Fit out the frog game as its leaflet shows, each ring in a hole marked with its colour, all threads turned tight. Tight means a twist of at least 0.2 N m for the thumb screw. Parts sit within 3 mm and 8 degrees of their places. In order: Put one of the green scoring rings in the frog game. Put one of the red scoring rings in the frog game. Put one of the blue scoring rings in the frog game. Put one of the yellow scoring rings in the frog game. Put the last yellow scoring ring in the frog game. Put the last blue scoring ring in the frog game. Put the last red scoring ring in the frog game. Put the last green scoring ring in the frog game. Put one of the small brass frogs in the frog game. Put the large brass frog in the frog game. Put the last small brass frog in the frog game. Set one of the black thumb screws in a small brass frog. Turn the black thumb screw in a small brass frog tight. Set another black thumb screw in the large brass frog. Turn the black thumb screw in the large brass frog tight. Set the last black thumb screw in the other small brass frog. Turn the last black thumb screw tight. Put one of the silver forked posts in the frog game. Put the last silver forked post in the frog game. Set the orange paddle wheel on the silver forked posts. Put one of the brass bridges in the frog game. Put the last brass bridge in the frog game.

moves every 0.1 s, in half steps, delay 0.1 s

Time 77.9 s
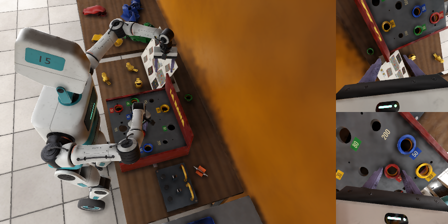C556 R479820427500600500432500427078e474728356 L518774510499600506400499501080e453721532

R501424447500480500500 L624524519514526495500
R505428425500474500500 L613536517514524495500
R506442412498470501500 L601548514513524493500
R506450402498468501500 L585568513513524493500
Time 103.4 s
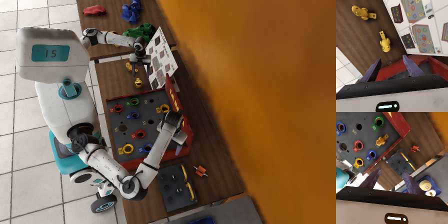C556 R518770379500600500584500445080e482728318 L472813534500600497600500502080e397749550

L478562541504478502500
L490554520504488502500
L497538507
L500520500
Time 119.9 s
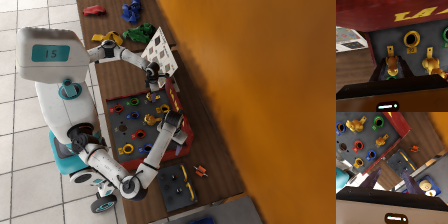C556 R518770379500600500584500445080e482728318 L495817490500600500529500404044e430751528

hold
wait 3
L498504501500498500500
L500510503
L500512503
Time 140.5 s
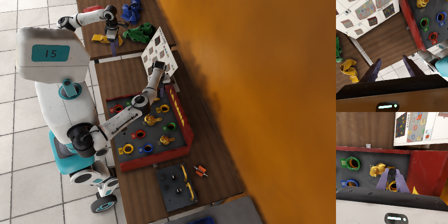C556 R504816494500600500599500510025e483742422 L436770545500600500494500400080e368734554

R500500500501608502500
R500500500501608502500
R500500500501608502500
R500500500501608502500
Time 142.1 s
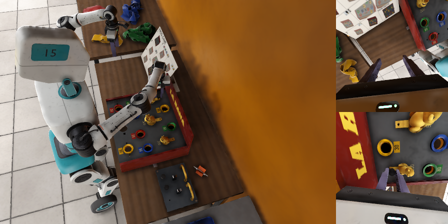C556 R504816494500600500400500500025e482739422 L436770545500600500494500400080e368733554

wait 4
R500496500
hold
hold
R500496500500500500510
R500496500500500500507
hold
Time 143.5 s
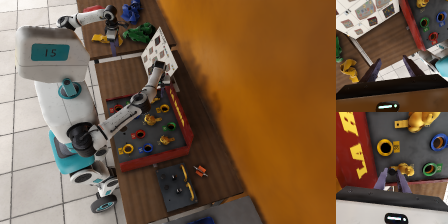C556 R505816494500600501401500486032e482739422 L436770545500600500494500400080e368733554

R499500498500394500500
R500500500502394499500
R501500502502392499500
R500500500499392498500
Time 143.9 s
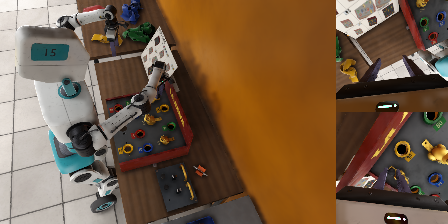C556 R505816494500600501450501413032e483740421 L436770545500600500494500400080e368733554

R500500500499392498500
R500500500500392500500
R500500500500394500500
R500500500502394499500
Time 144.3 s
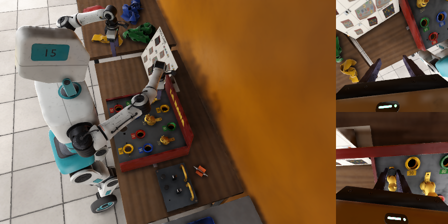C556 R505816494500600500519500402032e483741422 L436770545500600500494500400080e368733554

R498500501502392499500
R500500500499392498500
R500500500499392498500
R500500500500392500500
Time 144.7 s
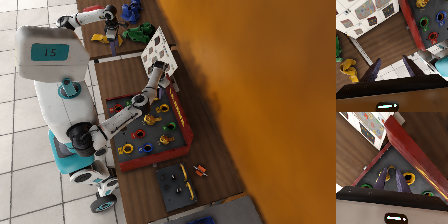C556 R504816494500600500585500447032e483741422 L436770545500600500494500400080e368733554

R502500499500394500500
R500500500500394500500
R500500500500392500500
R500500500500392500500
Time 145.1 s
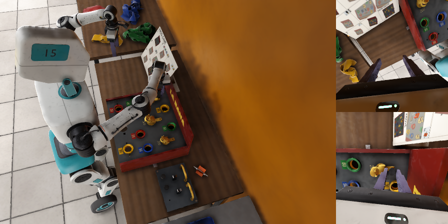C556 R504816494500600500596500526032e483742422 L436770545500600500494500400080e368733554

R500500500502392499500
R500500500502392499500
R500500500499394498500
R500500500499394498500
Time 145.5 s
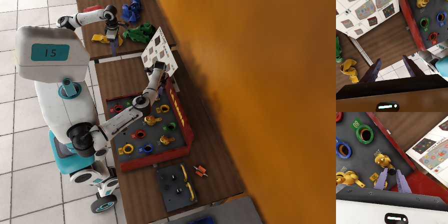C556 R505816494500600501546499589032e484742421 L436770545500600500494500400080e368733554

R500500500500392500500
R502500499500392500500
R500502500499392498500
R500502500499392498500
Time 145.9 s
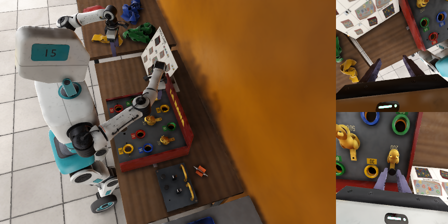C556 R505816494500600501466499594032e484743421 L436770545500600500494500400080e368733554

R500500500500392500500
R500498500500418500500
R500500500500462500500
hold
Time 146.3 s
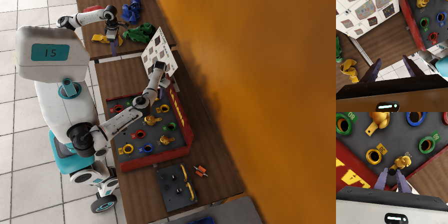C556 R505816494500600501415499552032e483743421 L436770545500600500494500400080e368733554

hold
R500500500500500500468
hold
hold
hold
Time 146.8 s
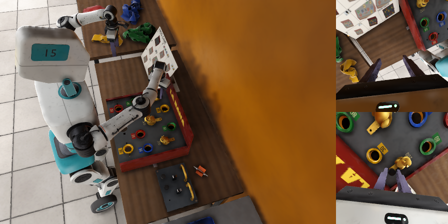C556 R505816494500600501414499551030e483744421 L436770545500600500494500400080e368733554

hold
hold
R500500500499526498500
R500500500500568500500
R500500500500598500500
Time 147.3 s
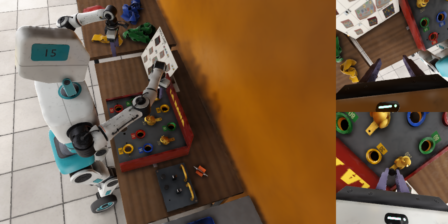C556 R504816494500600501418499558025e483743421 L436770545500600500494500400080e368733554

R500500500500606500500
R502500499500608500500
R502500499500608500500
R502498499501608502500
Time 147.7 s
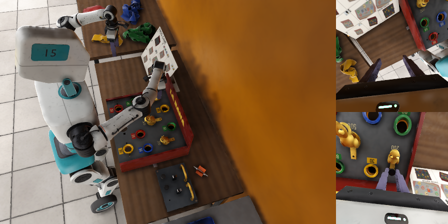C556 R504816494500600501483499598025e483743421 L436770545500600500494500400080e368733554

R502498499501608502500
R502498499501608502500
R502498499500608500500
R502498499500608500500
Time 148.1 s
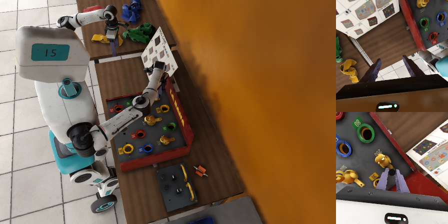C556 R504816494500600501560499580025e483743421 L436770545500600500494500400080e368733554

R502498499500608500500
R502498499498608501500
R502498499500608503500
R500498497501608502500e502490499 Le500502500
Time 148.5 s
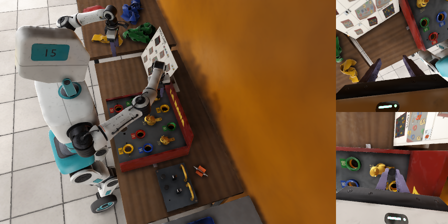C556 R504816494500600501600500510025e483743422 L436770545500600500494500400080e368733554

R500498497500608500500
R499498498500608500500
R499498498501608502500
R499498498501608502500
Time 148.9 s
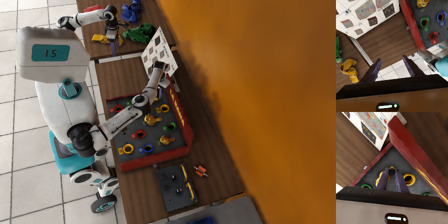C556 R505816494501600501575500434025e483741421 L436770545500600500494500400080e368733554

R499498498500608503500
R500498500500608503500
R500498500501608502500
R500498500500608500500
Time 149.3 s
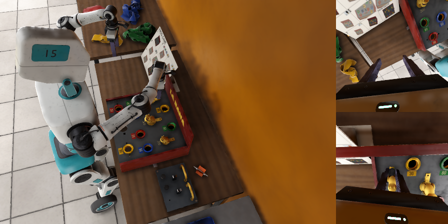C556 R505816494500600501502501400025e483741422 L436770545500600500494500400080e368733554

R500498500500608500500
R500498500500608500500
R500498500501608502500
R500498500501606502500
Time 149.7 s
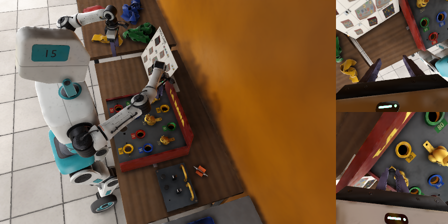C556 R505816494500600501428501431025e483740422 L436770545500600500494500400080e368733554

R500498500501606502500
R500498500500584500500
R500498500500540500500
hold
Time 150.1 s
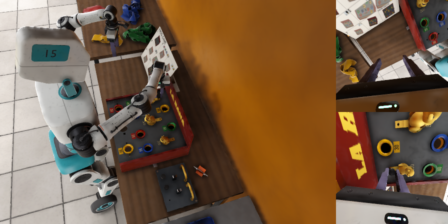C556 R504816494501600501400501498025e483739422 L436770545500600500494500400080e368733554

hold
R500498500500500500510
R500498500500500500507
hold
hold
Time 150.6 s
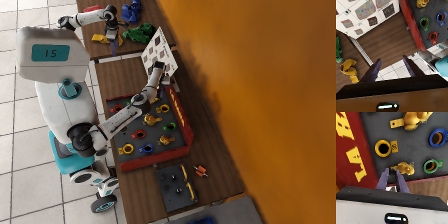C556 R505816494501600501400501503035e483739422 L436770545500600500494500400080e368733554

R500500500498492501500
R500500500498454501500
R498500501500414500500
R499502498502396499500
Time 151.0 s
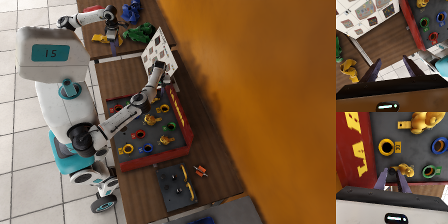C556 R505816494500600500402500478032e482740422 L436770545500600500494500400080e368733554

R499502498500394500500
R500500500500394500500
R500500500499392498500
R502500499500392497500
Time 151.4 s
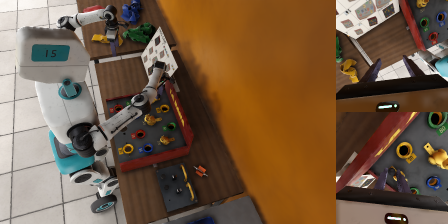C556 R504816494500600501448500414032e483741422 L436770545500600500494500400080e368733554

R501500502502392499500
R501500502500392500500
R500500500499392498500
R500500500500392500500
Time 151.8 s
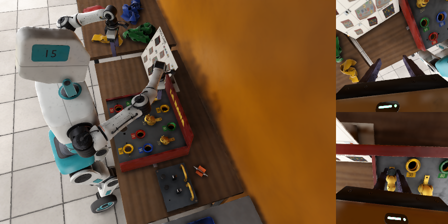C556 R505816494500600501528501404032e483741422 L436770545500600500494500400080e368733554

R500500500500394500500
R498500501502394499500
R498500501502392499500
R502500499499392498500
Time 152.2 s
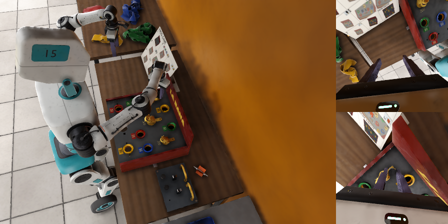C556 R504816494500600501589500455032e483742421 L436770545500600500494500400080e368733554

R502500499499392498500
R500500500500392500500
R500500500500394500500
R500500500500394500500
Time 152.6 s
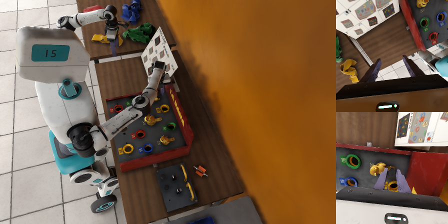C556 R504816494500600501594500535032e483743421 L436770545500600500494500400080e368733554

R500500500499392498500
R500500500499392498500
R500500500500392500500
R500500500500392500500
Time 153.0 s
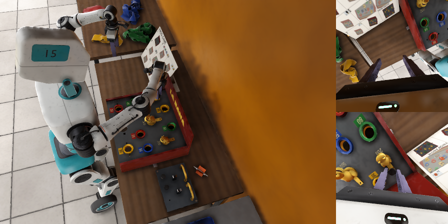C556 R505816494500600501528499596032e483743421 L436770545500600500494500400080e368733554

R500500500500394500500
R500500500500394500500
R500500500500392500500
R500500500500392497500
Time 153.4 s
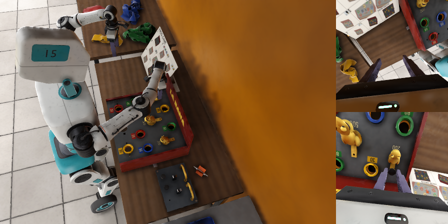C556 R504816494500600501458499591032e483744421 L436770545500600500494500400080e368733554

R500500500500400497500
R500500500500438500500
hold
hold
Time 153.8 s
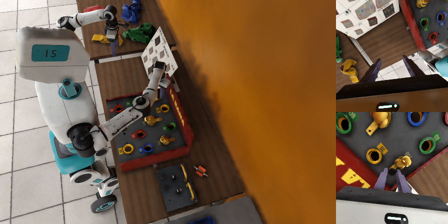C556 R505816494500600501415499552032e484744421 L436770545500600500494500400080e368733554

R500500500500500500468
hold
hold
hold
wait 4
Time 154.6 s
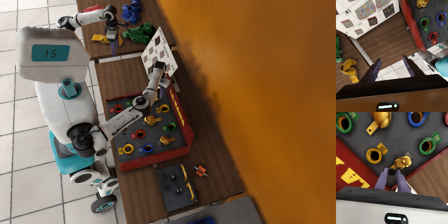C556 R504816494500600501415499552025e483744421 L436770545500600500494500400080e368733554

R500500500500508500500
R500500500500546500500
R500500500500586500500
R500500500500604500500
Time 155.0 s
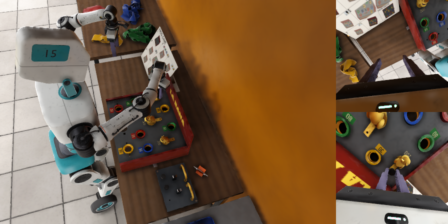C556 R504816494500600501430499571025e484744421 L436770545500600500494500400080e368733554

R500500500500606500500
R500500500500606503500
R500500500501608502500
R500500500500608500500
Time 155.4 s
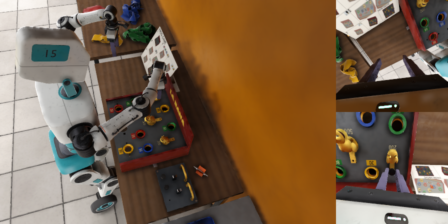C556 R504816494500600501493499600025e483744421 L436770545500600500494500400080e368733554

R500500500500608500500
R500500500501608502500e500490500 Le500502500
R502500499501606502500
R500500500500606500500
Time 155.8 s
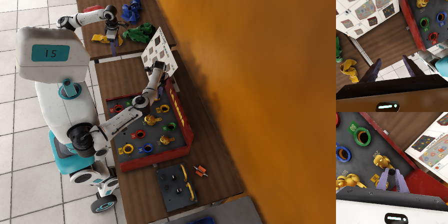C556 R504816494500600501576499565025e483742421 L436770545500600500494500400080e368734554

R500500500500608500500
R500500500501608502500
R500500500501608502500
R500500500501608502500
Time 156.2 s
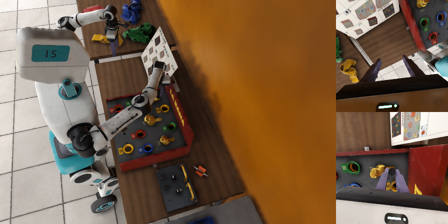C556 R504816494501600501600499500025e483742421 L436770545500600500494500400080e368733554

R500498500500606503500
R500498500500606503500
R500498500501608502500
R500498500501608502500
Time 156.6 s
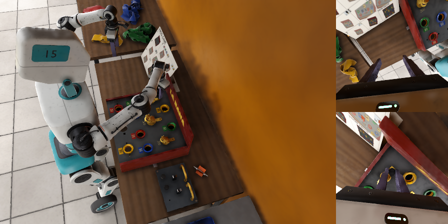C556 R504816494500600500568500427025e483741422 L436770545500600500494500400080e368733554

R500498500501608502500
R500498500500608500500
R500498500500606500500
R500498500501606502500
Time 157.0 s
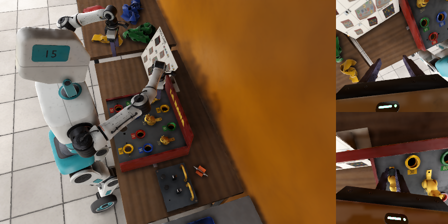C556 R504816494500600500492500400025e483741422 L436770545500600500494500400080e368733554

R500498500501608502500
R500498500500608500500
R500498500500608500500
R500498500500608500500
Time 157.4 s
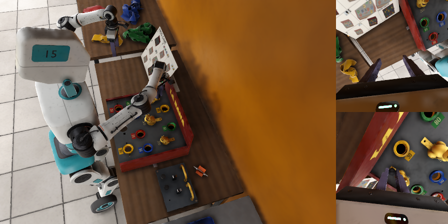C556 R504816494500600501416500446025e483740422 L436770545500600500494500400080e368733554

R500498500500600500500
R500498500500562500500
hold
hold
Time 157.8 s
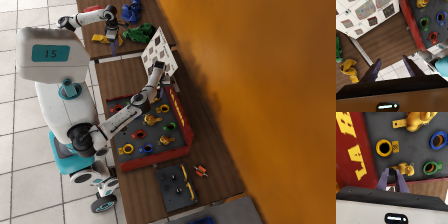C556 R504816494500600501400500500025e482739422 L436770545500600500494500400080e368733554

hold
R500498500500500500510
R500498500500500500507
hold
hold
